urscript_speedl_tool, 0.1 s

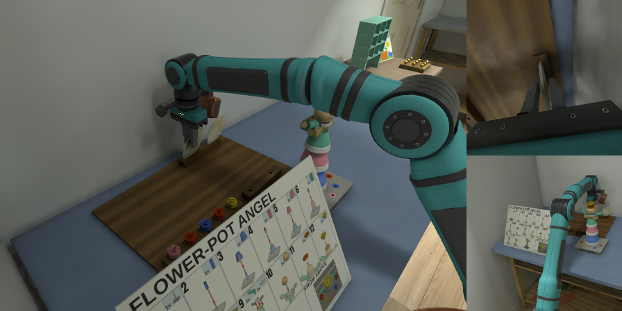R -129 510 783, 0 100 0, -77 0 63, 19. Base. Camera 586, 0 58 81, 100 -1 0

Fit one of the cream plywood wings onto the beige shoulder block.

speedl(in_tool([0.000, 0.000, 0.000, 0.00, 0.00, 0.00]), a=5)
rq_move(255)
set_base([0.000, 0.000, 0.00])
